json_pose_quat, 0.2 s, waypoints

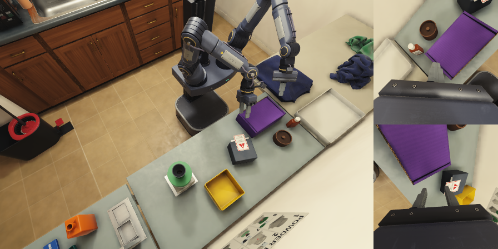R 510 -142 141, 46 -24 -85, 84 -18 51, 45. L 535 100 165, 50 -26 -83, -75 -61 -26, 0. Base. Camera 734 -656 956, -38 24 -89, 56 83 -1
{"right": {"position": [0.510, -0.142, 0.141], "rotation": [0.248, 0.761, 0.589, 0.113], "gripper": 0.045}, "left": {"position": [0.535, 0.100, 0.165], "rotation": [0.001, -0.848, 0.441, -0.293], "gripper": 0.000}, "base": [0.000, 0.000, 0.000]}

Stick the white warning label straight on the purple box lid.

{"right": {"position": [0.519, -0.176, 0.130], "rotation": [0.332, 0.753, 0.538, 0.182]}, "left": {"position": [0.557, 0.081, 0.171], "rotation": [-0.048, -0.794, 0.568, -0.209]}}
